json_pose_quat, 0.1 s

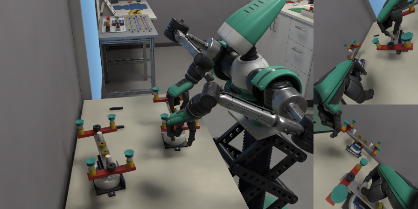R 415 96 181, 2 0 -100, 100 0 2, 1, tips 12 35 123, 16 57 125, 7 45 63, -10 43 56, -22 42 50. L 477 312 195, 0 0 -100, -65 76 0, 29, tips 16 -16 124, 15 -77 125, 6 -44 74, -10 -40 66, -21 -39 59. Base. Camera 788 1196 786, -23 -87 -44, -96 27 -3
{"right": {"position": [0.415, 0.096, 0.181], "rotation": [0.010, 0.707, 0.707, 0.008], "gripper": 0.001, "thumb": [0.012, 0.035, 0.123], "index": [0.016, 0.057, 0.125], "middle": [0.007, 0.045, 0.063], "ring": [-0.010, 0.043, 0.056], "little": [-0.022, 0.042, 0.050]}, "left": {"position": [0.477, 0.312, 0.195], "rotation": [0.001, 0.346, -0.938, -0.002], "gripper": 0.029, "thumb": [0.016, -0.016, 0.124], "index": [0.015, -0.077, 0.125], "middle": [0.006, -0.044, 0.074], "ring": [-0.010, -0.040, 0.066], "little": [-0.021, -0.039, 0.059]}, "base": [0.000, 0.000, 0.000]}

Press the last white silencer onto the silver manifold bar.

{"right": {"position": [0.414, 0.097, 0.178], "rotation": [0.008, 0.706, 0.708, 0.008], "gripper": 0.000, "thumb": [0.020, 0.066, 0.109], "index": [0.023, 0.026, 0.107], "ring": [-0.011, 0.043, 0.056]}, "left": {"thumb": [0.015, -0.016, 0.124], "index": [0.015, -0.078, 0.125], "ring": [-0.010, -0.040, 0.065]}}
